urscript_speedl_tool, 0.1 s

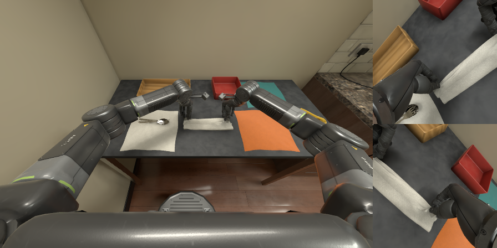R 222 549 460, -1 95 -31, -17 30 94, 0, tips 15 39 125, 21 50 126, 6 50 126, -13 47 122, -28 49 109. L 12 548 465, 0 95 -30, -17 -30 -94, 0, tips 15 -41 125, 21 -52 126, 8 -49 126, -13 -47 122, -27 -49 109. Base. Head 0 53. Camera 592, 0 80 60, 100 0 0

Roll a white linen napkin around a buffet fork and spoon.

speedl(in_tool([-0.005, 0.021, 0.005, 0.00, 0.00, 0.00]), a=5) # right
rq_move(254) # right
set_thumb([0.000, 0.000, 0.000]) # right
set_index([0.000, 0.000, 0.000]) # right
set_middle([0.000, 0.000, 0.000]) # right
set_ring([0.000, 0.000, 0.000]) # right
set_little([0.000, 0.000, 0.000]) # right
speedl(in_tool([-0.001, -0.017, 0.006, 0.00, 0.00, 0.00]), a=5) # left
rq_move(255) # left
set_thumb([0.000, 0.000, 0.000]) # left
set_index([0.000, 0.000, 0.000]) # left
set_middle([0.000, 0.000, 0.000]) # left
set_ring([0.000, 0.000, 0.000]) # left
set_little([0.000, 0.000, 0.000]) # left
set_base([0.000, 0.000, 0.00])
set_head([0.00, 0.00])
